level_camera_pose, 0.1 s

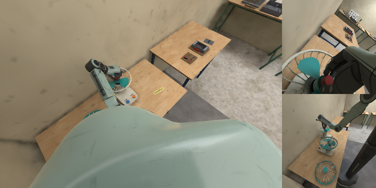R -214 739 551, 0 100 0, 79 0 61, 27, tips 20 32 149, 31 76 150, 9 80 151, -14 51 68. Base. Camera 975, 0 89 46, 100 0 0
R446685388500600500579500561027t500500500i500500500m500500500r500500500 B500500500

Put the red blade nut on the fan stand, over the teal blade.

R446685388500600500560500580037t500495499i500507500m500505499r500498506
